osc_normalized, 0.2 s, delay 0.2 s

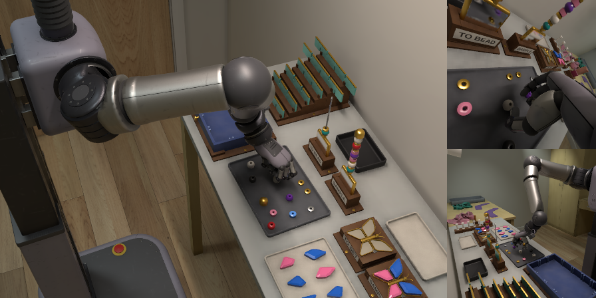R 450 -193 32, 0 0 -100, 50 -87 0, 13, tips 14 21 90, 14 57 92, 6 36 62, -8 34 55. Base. Camera -2 -937 1088, 26 61 -75, 92 -39 0

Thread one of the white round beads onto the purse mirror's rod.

[0.001, 0.002, -0.054, 0.000, 0.000, 0.000, 0.67, 0.000, 0.000, 0.000, 0.000, 0.000, 0.000, 0.000, 0.000, 0.000, 0.000, 0.000, 0.000, 0.000, 0.000, 0.000]
